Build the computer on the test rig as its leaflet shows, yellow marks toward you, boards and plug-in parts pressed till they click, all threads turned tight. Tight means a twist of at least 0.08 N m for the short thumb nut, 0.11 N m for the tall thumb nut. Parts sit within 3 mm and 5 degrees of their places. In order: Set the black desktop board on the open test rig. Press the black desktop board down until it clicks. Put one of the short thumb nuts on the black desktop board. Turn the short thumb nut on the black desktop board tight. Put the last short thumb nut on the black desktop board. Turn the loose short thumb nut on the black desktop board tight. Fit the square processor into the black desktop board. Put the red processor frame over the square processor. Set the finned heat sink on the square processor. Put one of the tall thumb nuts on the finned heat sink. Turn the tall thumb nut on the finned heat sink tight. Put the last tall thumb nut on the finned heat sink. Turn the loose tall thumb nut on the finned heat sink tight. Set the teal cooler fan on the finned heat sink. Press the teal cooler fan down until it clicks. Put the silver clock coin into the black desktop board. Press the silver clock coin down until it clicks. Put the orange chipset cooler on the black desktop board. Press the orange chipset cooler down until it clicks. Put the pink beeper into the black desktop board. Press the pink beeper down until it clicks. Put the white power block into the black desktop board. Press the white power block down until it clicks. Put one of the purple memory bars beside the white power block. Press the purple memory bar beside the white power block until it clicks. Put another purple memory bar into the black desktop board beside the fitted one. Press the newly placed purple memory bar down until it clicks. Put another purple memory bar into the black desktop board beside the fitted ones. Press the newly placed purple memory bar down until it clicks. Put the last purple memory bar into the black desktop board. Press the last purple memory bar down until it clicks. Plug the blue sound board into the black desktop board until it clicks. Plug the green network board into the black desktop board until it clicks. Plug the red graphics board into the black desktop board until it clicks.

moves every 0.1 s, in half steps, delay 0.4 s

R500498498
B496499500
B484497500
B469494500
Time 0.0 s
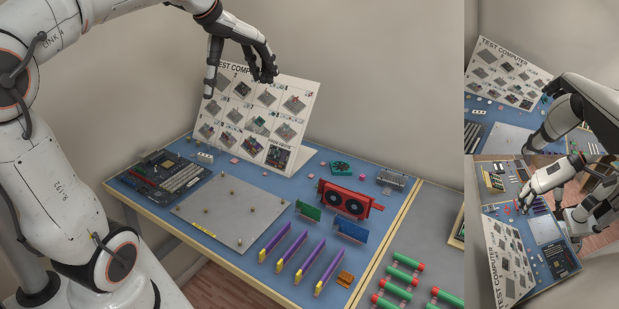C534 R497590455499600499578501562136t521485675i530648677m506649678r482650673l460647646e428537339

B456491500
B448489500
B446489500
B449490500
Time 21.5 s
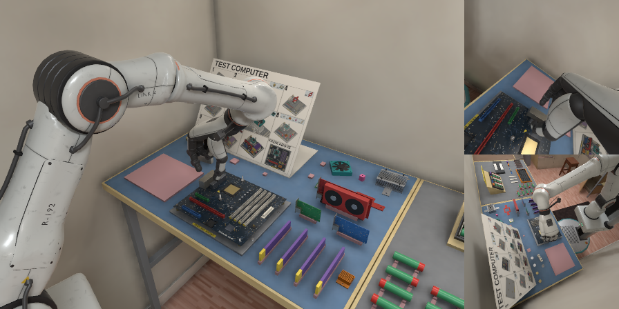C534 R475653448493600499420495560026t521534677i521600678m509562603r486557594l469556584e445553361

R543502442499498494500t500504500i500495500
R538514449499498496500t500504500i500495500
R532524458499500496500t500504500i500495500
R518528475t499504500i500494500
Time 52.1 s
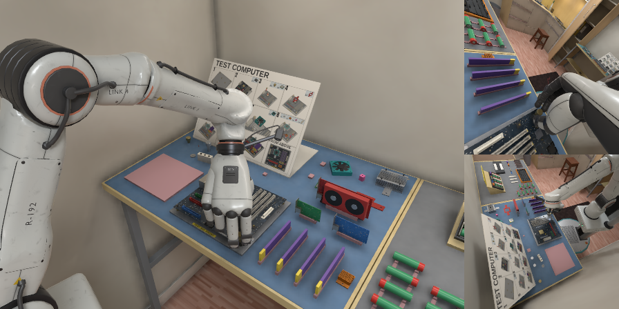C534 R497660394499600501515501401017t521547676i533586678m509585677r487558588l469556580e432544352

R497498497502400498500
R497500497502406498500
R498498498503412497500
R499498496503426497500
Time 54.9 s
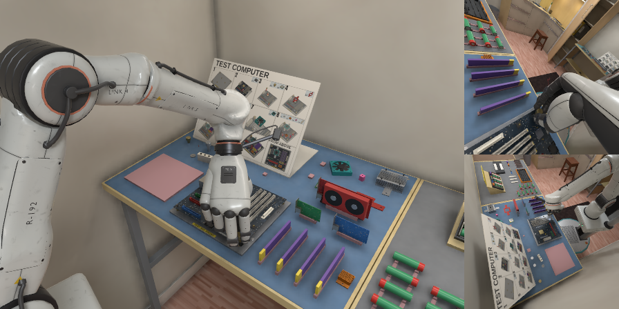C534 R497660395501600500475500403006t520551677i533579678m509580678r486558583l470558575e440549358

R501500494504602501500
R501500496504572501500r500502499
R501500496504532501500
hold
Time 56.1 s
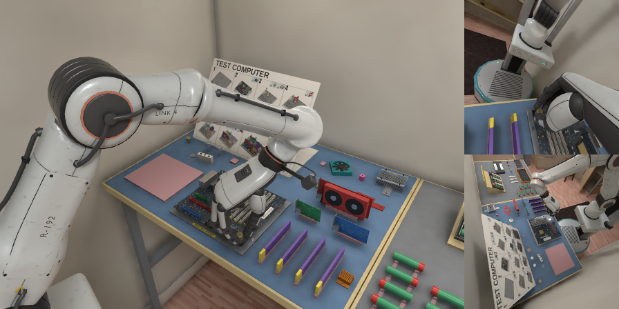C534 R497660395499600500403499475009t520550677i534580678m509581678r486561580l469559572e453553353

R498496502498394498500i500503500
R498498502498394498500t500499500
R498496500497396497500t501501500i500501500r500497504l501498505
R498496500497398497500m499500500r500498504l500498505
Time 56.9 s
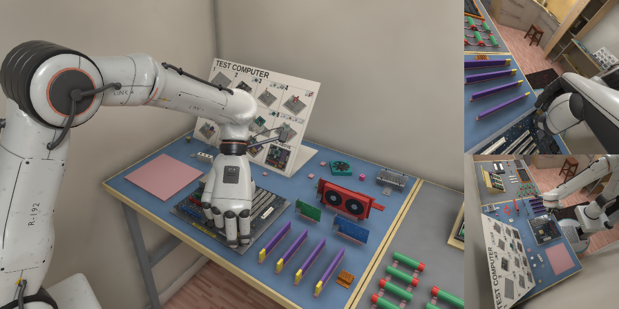C534 R498660394499600501507501400018t520547677i533586678m509586678r486559583l469557576e435546355

R496496499500396498500r500500503l500500502
R497498497500398498500r500500503l501500502
R497500497500404498500r500500502l501500502
R497500497502418498500l501499501
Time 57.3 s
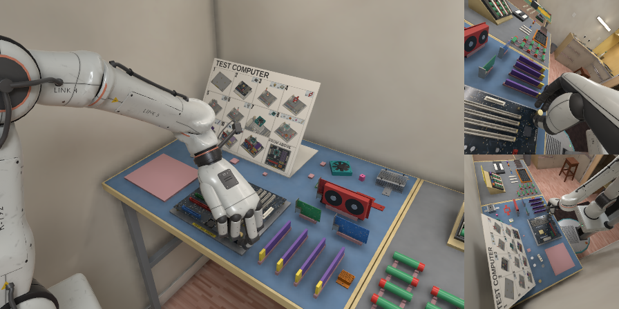C534 R498660394499600500576501435018t521547677i533586678m509586678r486558590l469556582e422538340

R497498497502428498500
R498498498502442498500
R500498498502468498500
hold
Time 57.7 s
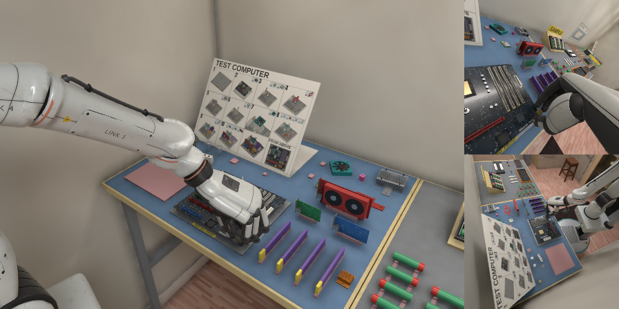C534 R497661394499600499600501502018t521547677i533586678m509586678r486558593l470556584e412536325

hold
hold
R500498498502502500500t501505500i500496500m500496500
R500500498502504500500t501506500i500495500m500494500
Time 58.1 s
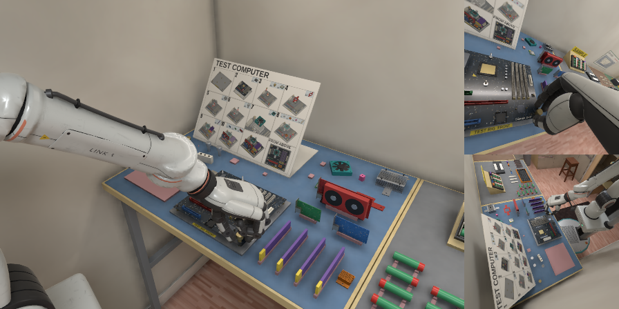C534 R497661394500600499596501529018t521547677i533586678m509586678r486557594l470555584e408536321

R500500498500510500500t500503500i500494500
R500500500500520500500t500500499i500494500m500494500
R500500502500548500500i500499499m500494499
R500500500500576500500t501510497i499497498m500497498r500500499
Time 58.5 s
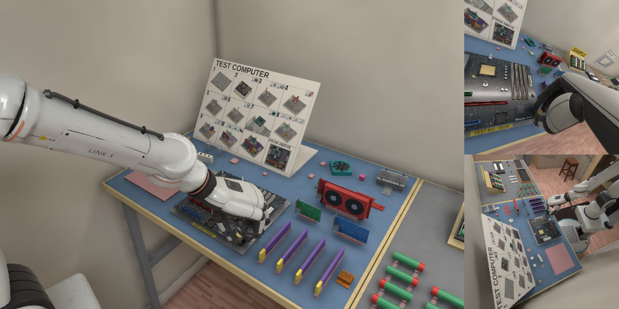C534 R497660394499600500596501527012t521549677i534582678m509583678r486557594l470555584e408536321

R500502500500592500500t502517495i499494497m500495496r500500496l500501497
R500500502498598500500t503522493i498491497m500492495l501500496
R502500502498600502500t503521494r500500496l501501496
R502500500498604502500m499492496r500500496l501501496
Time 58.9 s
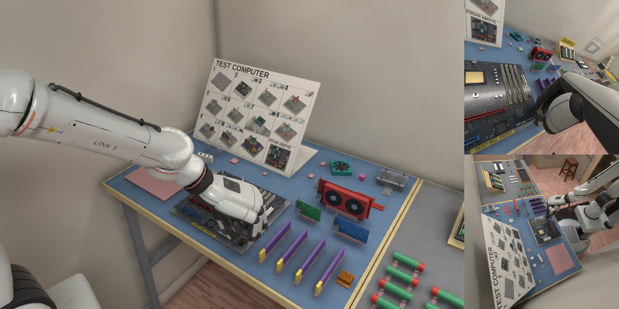C534 R497660394500600501600500493009t521549677i534580678m509579679r486557593l470555584e412536325

R502500500500604502500r500500496
R504502499500604502500r499501496l500501497
R504502499499602504500r499501496l500501497
R502502498499602504500
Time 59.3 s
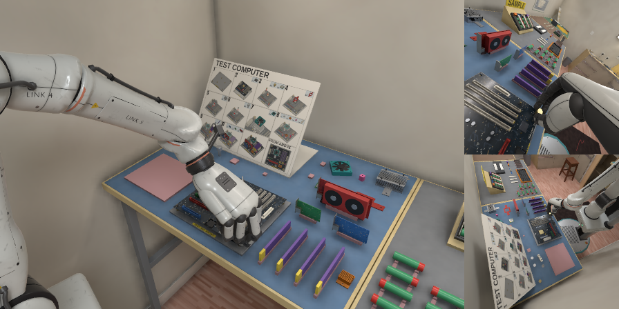C534 R497660394501600501567500426007t521551677i534579678m509579678r486557588l470557579e423539343

R503502497500604502500m500491496r500501496l500501497
R503502497502606502500
R503502497502606502500
R503502495502604502500r500502498l500501499
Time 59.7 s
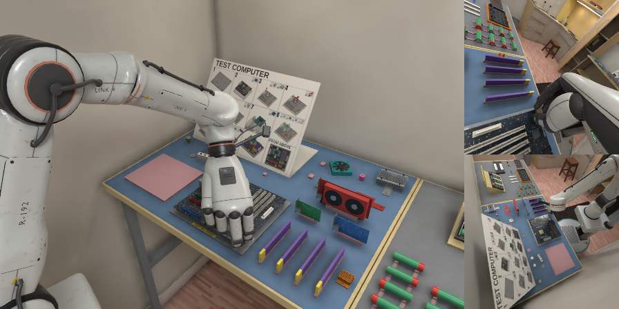C534 R497660395501600500495500400006t521552676i534579678m508580678r486558583l470558575e437547357

R501502494502604500500
R501502494504602501500
R501502496504574501500
R501500496504532501500
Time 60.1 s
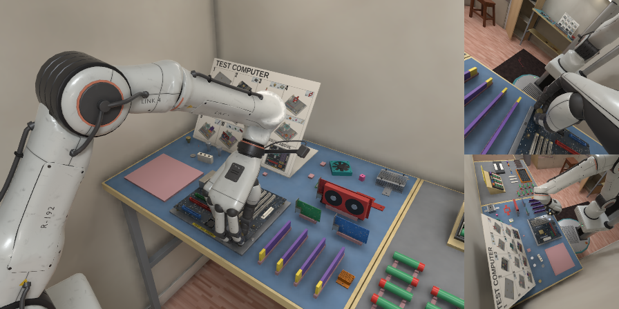C534 R497660395500600499425499434006t521552676i534579678m509580678r486559580l469559573e449554358

hold
hold
R501502496502496500500t502512496i499494498m500494497
R501502496502494500500t501503499i500499499m500498499
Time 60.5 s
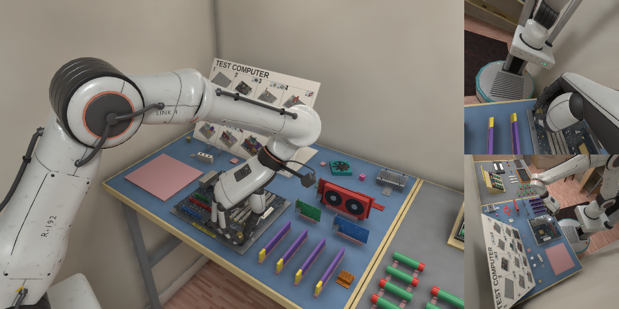C534 R497660395500600499402499480006t521552676i534579678m509580678r486560579l469560572e453553353

R500500498502486498500t500499500i500501500m500501500
R500500498500470498500t500499500i500501500m500501500
R498498498500440500500t500498500i499502500m500502500
R498496498500410500500t500498500i500502500m500502500
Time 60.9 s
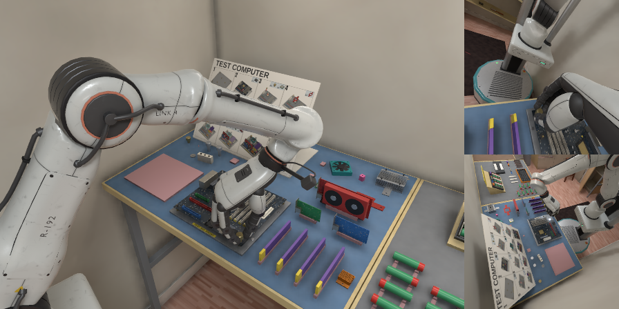C534 R497660395499600500402499479007t521551676i534580678m509580678r486560579l469560572e453553353

R500496500498398498500t500497500i500503500m500504500
R500496502498394498500t500497500
R498498502498396500500t500499500
R498498500498396500500i500501500r500500504l501497503
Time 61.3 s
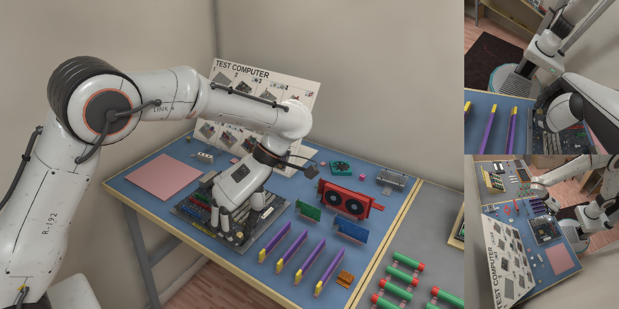C534 R497660394499600501420500440013t521549677i534582678m509583678r486560579l469560572e450553356

R498498500498396498500r500498505l500498504
R496496499498394498500r500498510l501497508
R496496499498394498500l500499505
R498496500500394498500l501500503
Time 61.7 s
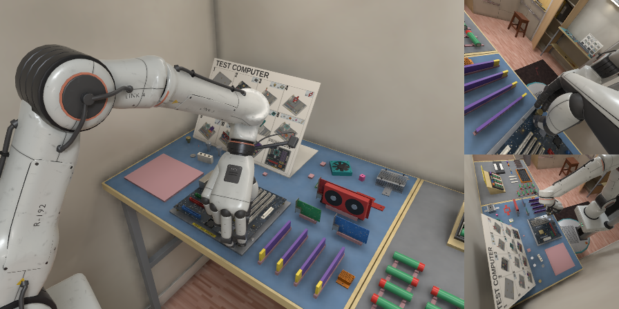C534 R498660394499600501487501401017t521547677i534585678m509586678r486560580l469559573e439548357

R498496500500396498500r500500503l501500502
R497498497500396498500r500500503l501500502
R497498497500396498500l500500502
R497498497502402498500r500499502l500500502
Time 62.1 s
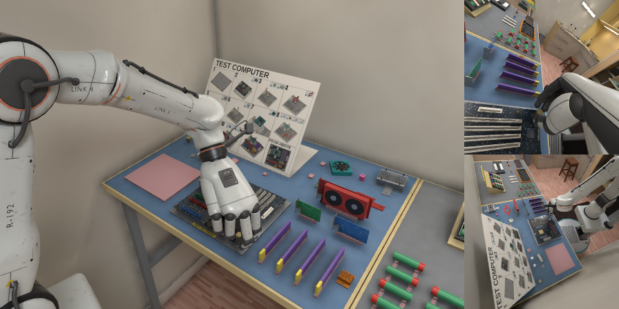C534 R497660394499600500563501422017t521547677i534585678m509586678r486558590l469556580e425540345

R497498497502414498500
R497500497502428498500l501499502
R498500498504444499500
R500498498504470499500
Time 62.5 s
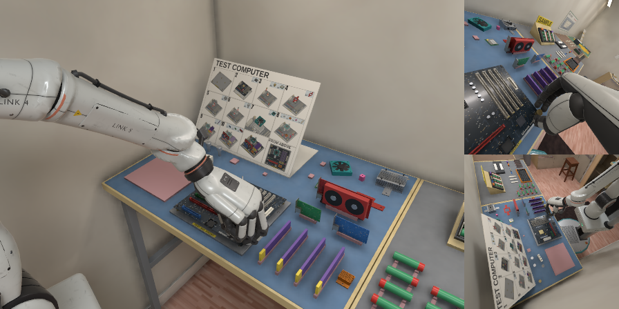C534 R497660394499600499599501488017t521547677i534585678m509586678r486558593l469556583e414536327

hold
hold
hold
R500498498500502498500t500505500i500496500m500495500
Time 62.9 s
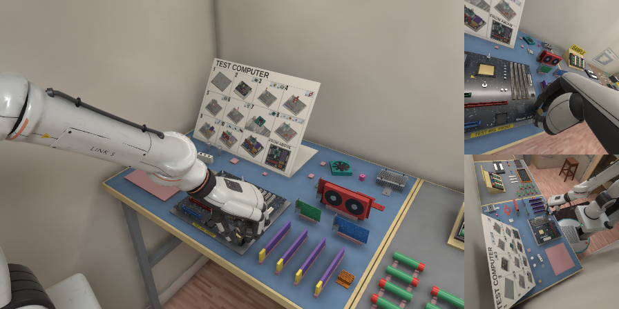C534 R497661394499600499596501529017t521547677i534585678m509586678r486557594l470555585e408536321

R500500498500504500500i500495500m500494500
R500500500500510500500t500505500i500495500m500494500
R500500500500520500500t500499500i500495500m500494500
R500500500500548500500i500495500m500499499
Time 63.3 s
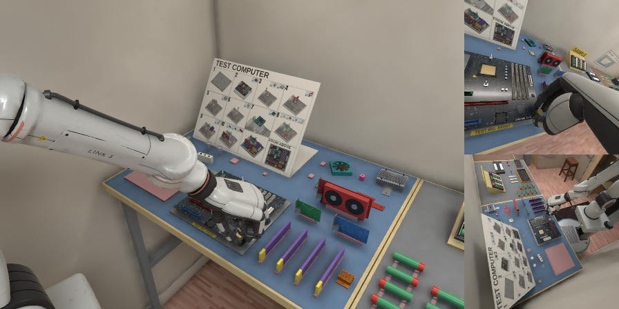C534 R497660394500600500596500528015t521548677i534584678m509585678r486557594l470555585e408536320

R500502500500578500500t501507498i499498499m500497498
R500502502500592500500t502515496i498496498m499494497r499501497l500501497
R500500500498596502500t503521494i498494497m499490496r500500496l501500496
R502500500498598502500t503521493i498493497m499490495r500500496l501501496
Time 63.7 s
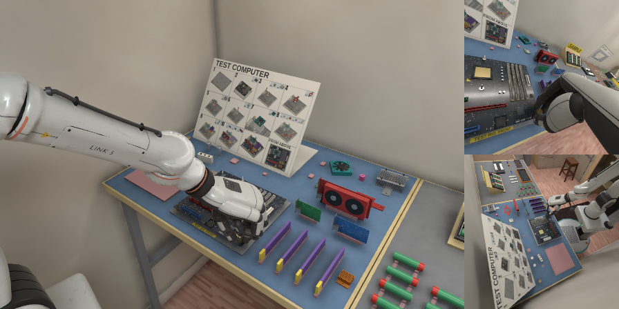C534 R497660394500600500600500508010t520548677i534579679m509580679r486557594l470555585e410536323

R502502500498602502500i498492497r500500496l501501496
R502500500500604502500r500500496l501501496
R502500498500606502500r500501496l500501497
R502500498499606504500m500490496r500501496l500501497
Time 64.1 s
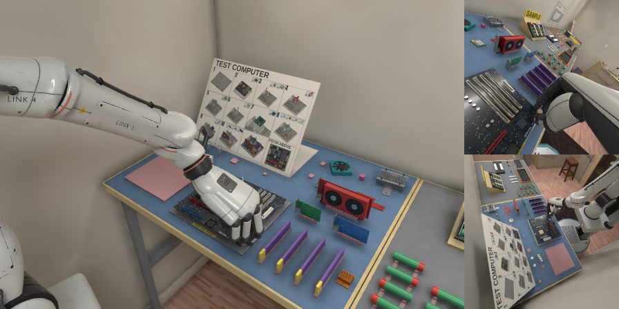C534 R497660394500600501580500441007t521551677i534578678m508579678r486557590l470556581e420538338

R502500498499604504500
R503502497502604502500r499501496l500501497
R501502496502602502500
R501502496502604502500t502519494r499501497l500501497
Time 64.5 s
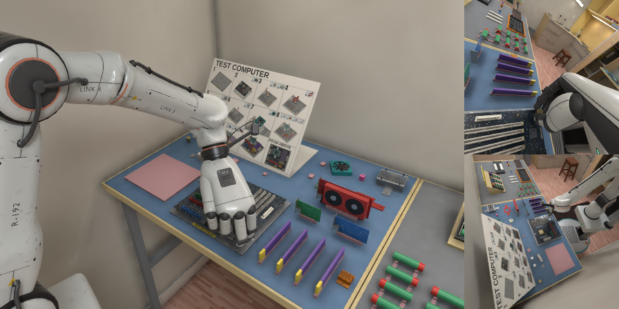C534 R497660395501600500514500401006t521552676i533579678m508580678r486558585l470558577e434545354

R501502496502606502500
R501502496502604500500r500502498
R501502496504602501500
R501500496504572501500
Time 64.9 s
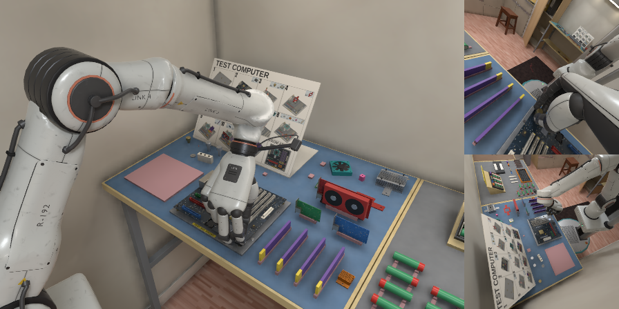C534 R497660395500600499440499420006t521552676i533579678m509580678r486558581l469559573e447553359

R500500498504532501500
hold
hold
Rt501513496i499494498m500493497
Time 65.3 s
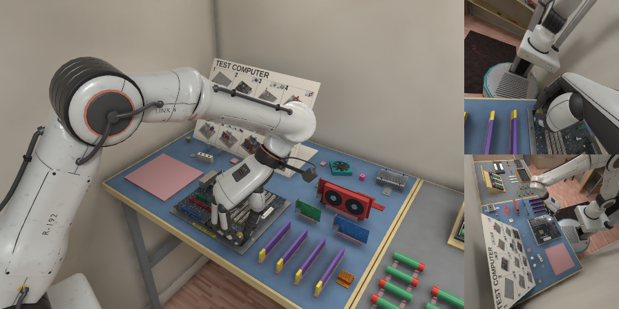C534 R497660394500600498404499474006t520552676i533579678m509580678r486560579l469559572e452554355

R500500498502494498500t500503499i500499499m500498499
R500500498502484500500t500499500i500501500m500501500
R500500498502472500500t500499500i500501500m500501500
R500498498500440498500t500498500i499502500m500502500
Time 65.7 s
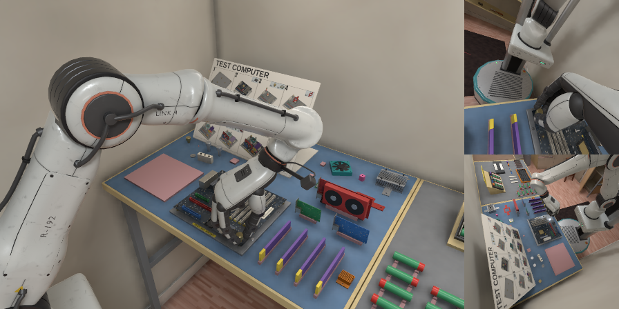C534 R497660395499600499402499480007t520551676i534579678m509580678r486560579l469559572e453553352

R500496500500410498500t500498500i500503500m500503500
R498496500498396500500t500496500i500504500m500504500
R498496500498396500500t500498500
R498498502498396498500m500502500r500499501l500499501
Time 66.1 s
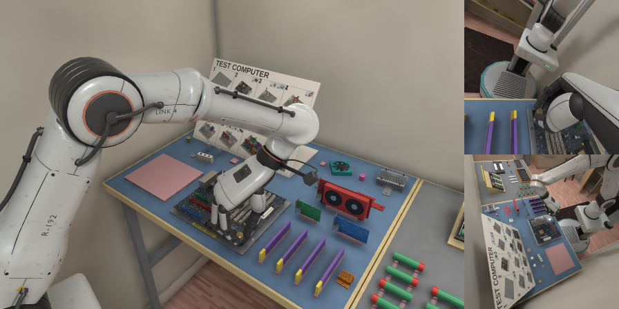C534 R497660394500600501410500456011t520549677i534581678m509582679r486560579l469559572e451553355

R498498502498394498500i500501500r500500505l500498505
R498496500498394498500t501501500r500498505
R498496500498394498500r500498510l501498508
R498496500498394498500l501499505
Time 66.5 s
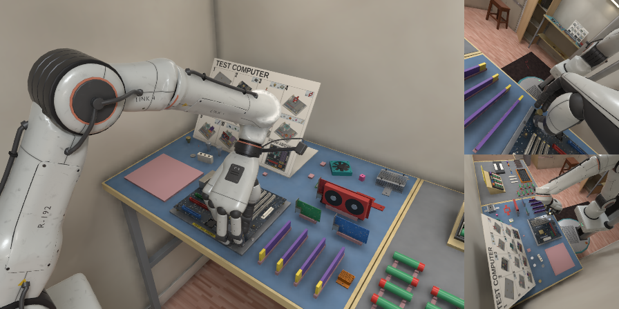C534 R497660395499600501468501405018t520546677i534585678m509586679r486560580l469559572e442550358

R498498498498396498500r500499506l500500504
R498496498500396498500r500500503l501500502
R497496497500394498500r500500502l501500502
R497498497500398498500l501500502
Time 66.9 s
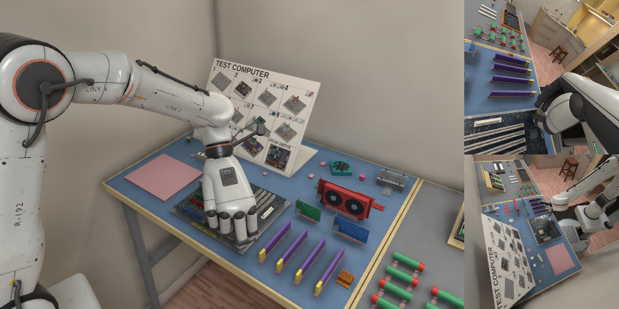C534 R497660395499600501536501407017t521547677i534585678m509586678r486557589l469556580e431544352

R497500497502402498500l500499502
R497500497502414498500
R497498495502428498500
R498498498502444498500
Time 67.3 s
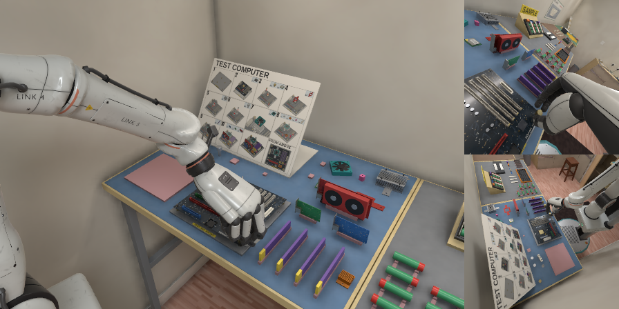C534 R497660394499600499595501469017t521547677i534585678m509586678r486557593l470556583e416536331

R500498498502472498500
R502498498502492498500
R500498498r500500501
hold
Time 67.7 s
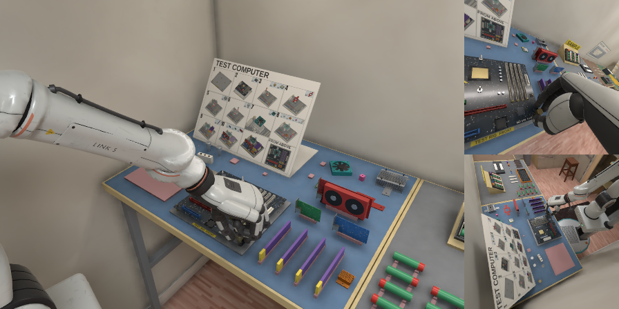C534 R497661394499600499597501525017t521547677i534585678m509586678r486557593l469555585e409536321

hold
R500498500500502500500t500502500i500499500m500497499
R500500500500504500500t500505500i500495500m500494499
R500500500500510500500t500505500
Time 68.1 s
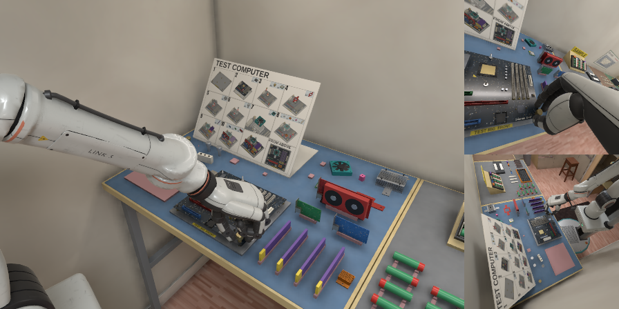C534 R497661394500600500596500529017t521547677i534585678m509586678r486557594l469555585e408536320

R500500498500520500500t500500499i500495500m500495500
R500500500500548500500t500499499i500495500m500501500
R500500500500578500500t500503499i500499499m500499499
R500500500500592500500t501511498i499497498m500496498r500500498l501501498
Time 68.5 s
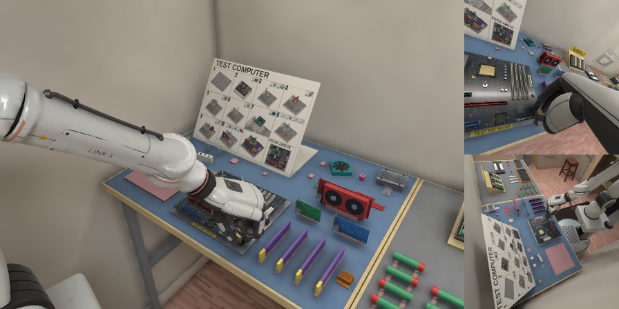C534 R497661394500600500597500525011t521549677i534582678m509582678r486557594l469555585e408536321

R500502500498598502500t502518495i498494497m500492497r500500496l501501496
R502502500498600502500t503520494i498492497m499491496r500500496
R502502500498604502500r500500496l501501496
R502500500500604502500m499493497r500500496l501501496
